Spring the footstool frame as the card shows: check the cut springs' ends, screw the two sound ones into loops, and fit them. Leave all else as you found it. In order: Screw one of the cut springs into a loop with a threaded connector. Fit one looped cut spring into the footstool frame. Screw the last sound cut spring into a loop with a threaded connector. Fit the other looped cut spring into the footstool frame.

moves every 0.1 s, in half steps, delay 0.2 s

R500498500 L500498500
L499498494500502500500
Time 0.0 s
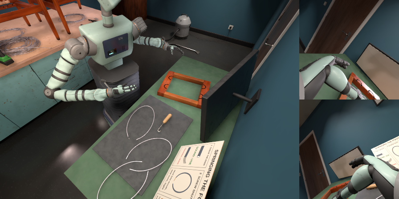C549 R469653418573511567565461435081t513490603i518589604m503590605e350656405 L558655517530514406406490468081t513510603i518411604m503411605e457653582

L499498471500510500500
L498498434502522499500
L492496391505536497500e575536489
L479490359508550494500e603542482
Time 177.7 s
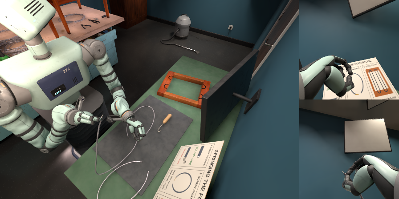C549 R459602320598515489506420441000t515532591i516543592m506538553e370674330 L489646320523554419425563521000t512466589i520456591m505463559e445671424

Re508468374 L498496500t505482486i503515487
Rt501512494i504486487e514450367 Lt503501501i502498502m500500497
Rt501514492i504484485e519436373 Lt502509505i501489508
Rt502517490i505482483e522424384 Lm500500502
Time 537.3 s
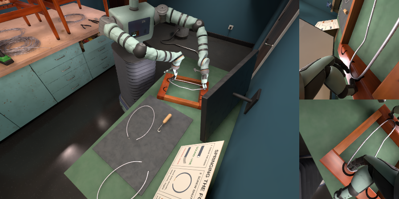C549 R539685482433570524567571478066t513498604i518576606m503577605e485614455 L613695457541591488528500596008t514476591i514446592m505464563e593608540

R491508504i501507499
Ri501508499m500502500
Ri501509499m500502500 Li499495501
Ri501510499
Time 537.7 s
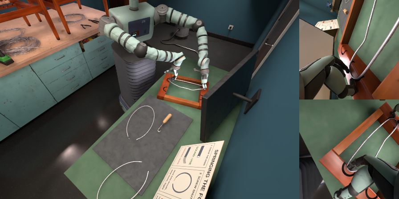C549 R539685482432569525565573479066t513498604i518575606m503579605e486614457 L613695457541591488527500596009t514476591i514445592m505464563e593608540

Ri501511498m500503500
Ri501512498 Lt502502501
Ri501513497
L496504499500500500500t502504501i499494501
Ri501514497m500503501 L496496499493500502500
Ri501515497 L497486497487500503500t501506501i498492501
Ri501516497m500504501 L497484497489500502500t500506501
Ri501517497 L494488499t499504499i500499499
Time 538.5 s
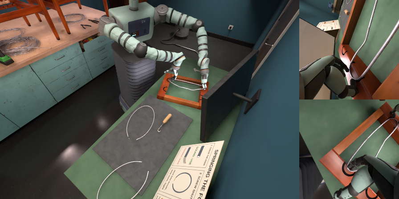C549 R539685482431568525565573479067t513498604i518576605m503579605e486614457 L612695457539591485527504596015t515479591i514440592m505464563e593609541

L493492496t498502499
Ri501518496 L491494496t498502499i500500499
Ri501518495m501504501 L491496496
Ri501519495 L493498496t500503500i500498500
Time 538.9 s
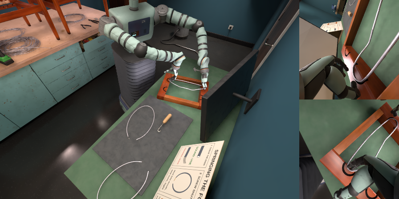C549 R539685482431568524565573479067t513498604i518577606m503580605e486614457 L612693456539590482527507596020t514484590i514437592m505464563e594611544

Ri501520494 L495500497t500503500i500497500
L495498497
Ri501521493 L492498498t499503500i499497500
L492498498
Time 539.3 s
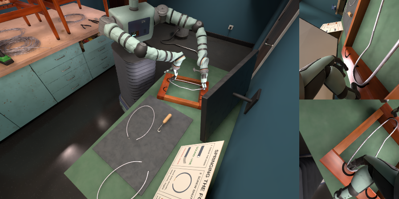C549 R539685482431568524565573479068t513498604i518577606m503580605e486614457 L610693455539590482527507596025t514487590i513435591m505464563e594611544

Ri501520493m500505500 L496500499
Ri501520494 L498500500i500499500
Ri501520494 L498500500
L498502500
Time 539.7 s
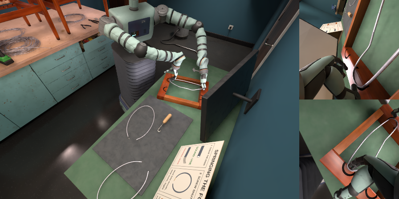C549 R539685482431569524565573479069t513498604i518579605m503580605e486614457 L610693455539590482527507596028t513489590i513433591m505464563e594612544

hold
Ri501520494
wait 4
Ri501520495m501504501 L500498500
Ri502519495
hold
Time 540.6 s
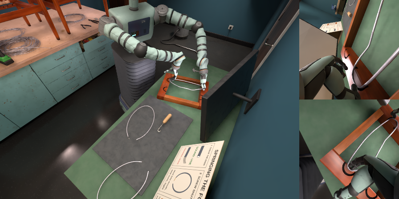C549 R539685482431568524565573479069t513498604i517580605m503581605e486614457 L610694455539590482527507596028t513489590i513432591m505464563e593612543

hold
L496498481
L492496463
L491496463
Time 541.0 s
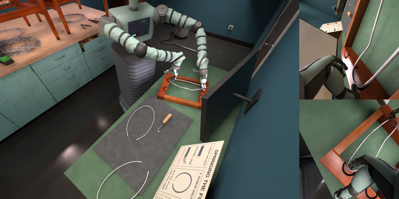C549 R539685482431569524565573479069t513498604i518579606m503580606e486614457 L610694454539590482527507596028t513489590i513432591m505464563e593612543

Ri502520493m501505499 L493502471
Ri501521493 L495506486
L495506495
L498506500
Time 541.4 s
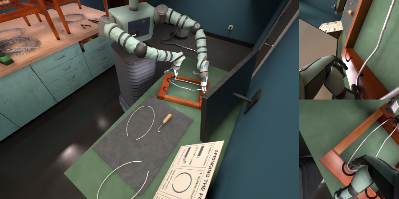C549 R539685482431569524565573479069t513498604i518579606m504581606e486614457 L609694447539590482528507596029t512489591i513432591m505464563e590611535

L500504500
Rm500503500 L498506500t501500500
L498508500
Ri502520493m500502500 L500508500
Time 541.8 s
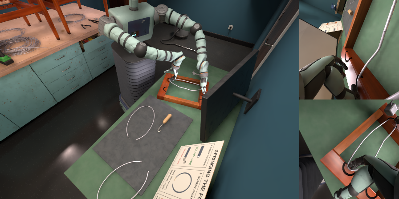C549 R539685482432569525565573479070t513498604i517580606m504582605e486614457 L608695447539590482527507596028t512489590i513432591m505464563e589612533

Lt502500500
Lt503500500
Ri503521493m500501500
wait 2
R487516503496500491500 Lt504501501
R483518504492500475500
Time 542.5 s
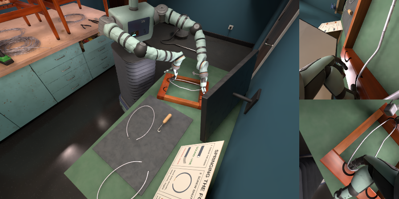C549 R539685482432569525565573479070t513498604i517580606m504582605e486614457 L608695447539590483527507596028t512488590i513432591m505464563e589612533

R481518504491500471500m500501500
R480518505491500471500m500501501
R485520504488500472500
R486522505488500472500m499499501
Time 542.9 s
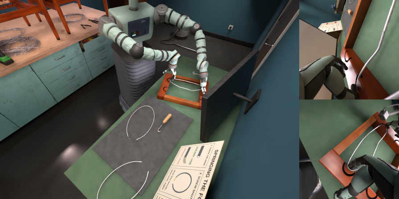C549 R537686483445581520577558474070t513498604i518581606m504581605e480612449 L608695447539590483527507596028t512489591i513432591m505464563e589612533

R486522505489500470500i500502498
R485520504491500471500i498485505
R483520504490500473500i498483506m500503502 Lt503501500
R483522504491500471500i499487504m500503502
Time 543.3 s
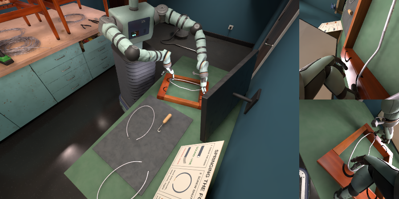C549 R536689483468594511589533470078t513498604i520599600m503579604e473612443 L609695447539590483527507596028t513489591i513432591m505464563e589612533

R485522503491500471500
R487522503491502471500t500502500i500494500m500499501 Lt504501500
R489522503492502473500t500505501i500496501m500498501
R494520501493500478500t500512501i500491502m500495501
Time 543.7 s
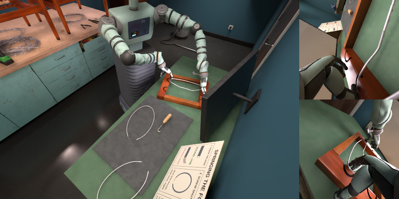C549 R535691484493600501595507468072t513498604i518584605m503581605e466619440 L609695447539590483527507596028t512489590i513432591m505464563e589612533

R496518499493500480500t500503500i500495501m500498501e478534505 Lt504502500
R496518499495500480500t501511500i500488501m500494501e480532505
R498516500497500485500t500498499i499500500m500497501e485526504
R498512500498500491500t500503500i500496501m500496501
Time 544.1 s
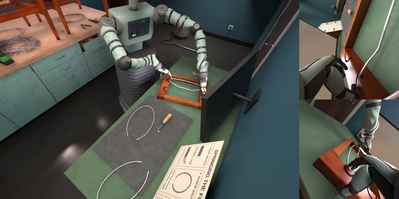C549 R535693484515599494593484468062t513506605i518582605m503580604e460628441 L609695447539590483527507596028t513489590i513432591m505464563e589612533

R500510500498500493500t501515498i500486501m500491501
R502510499499500496500t500498500i500495500m500498501 Lt505501500
R500510500500500500500t500501500i500499500m500498501
Rt499490500i500493500m500495501
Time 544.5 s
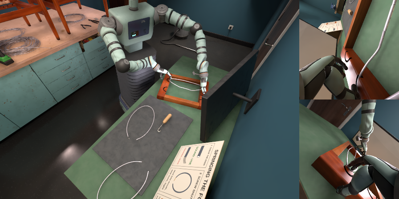C549 R535694484526596491591473469055t513511605i518580606m503578604e457632441 L608695447539590483527506596029t513489591i513432591m505464563e589612533

R498508500501500502500t500494500i500491500
Rt500496500i500490500m501493502
Ri500490500m501493502
Ri500490500m501493502
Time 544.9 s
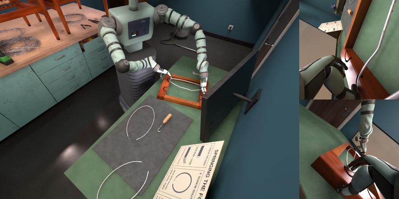C549 R535694484527596490590471469057t513507605i517578605m503577604e457633442 L609695447539590483527506596028t513489591i513432591m505464563e589612533

Ri500489500m500492502
R498512500504500507500
R500514500505500512500i500489499m500492501
R500516500505500512500i500489499
R500516498505500512500m501492502
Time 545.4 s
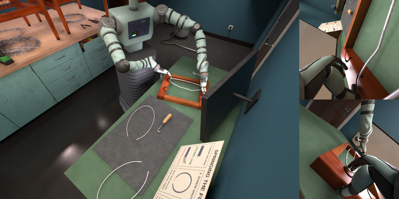C549 R536694484526596490591472469056t513506605i517575605m503574605e458632442 L609695447539590483527507596028t513489590i513432591m505464563e589612533

R498516500505500512500i501490500m501493502
R498518500505500512500i501490500
hold
hold
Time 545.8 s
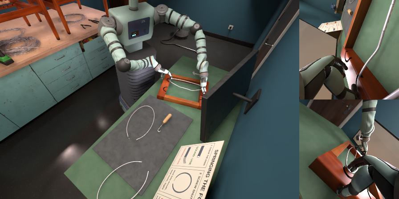C549 R537694483522597491592476468053t513506605i518572604m504572604e459631442 L609695447539590483527507596028t513489590i513432591m505464563e589612533

Ri500492501m500496503
Rm500497503
Ri500493501
hold
Rm500498502
Ri500493500
Ri500496500m500498501
R494516501503500505500t500501500
R494512501502500500500t500502500i500498500m500499500
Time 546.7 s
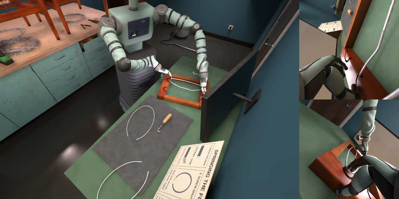C549 R537694483521597492592477468053t513506605i517571605m504571605e459630441 L608695447539590483527507596028t513489590i513432591m505464563e589612533

R494510501500500500500t500506500i500494500m500496500
R494510501500500500500t500507500
R494510501500500498500t500507500i500492500m500495500
R492508500499500498500t499500500i500499500m499500500
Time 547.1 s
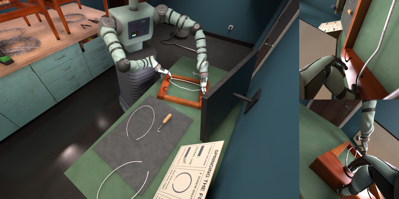C549 R536694483524597491591475468051t513509605i517573605m504573605e458631441 L609695447539590483527506596028t513489591i513432591m505464563e589612533

R492508500499500498500t500510499i500491500m500495500
Rt501521495i500483499m500491499
R494506499500500500500t503533490i500473497m500485498
R494506499499500498500t504535487i500470495m500483497
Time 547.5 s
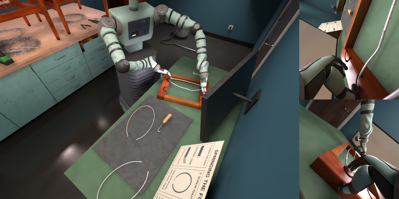C549 R536694484527596490591471469048t513514605i517575605m504575605e457633442 L609695447539590483527506596028t513489591i513432591m505464563e589612533

R494506499 Lt504501500
R496506499500500500500t503529490i500475496m500487498e500498500
R497506497500500498500t502522494i500480497m499490499e502498500
Rt499494501i500493500m499495501e498502500
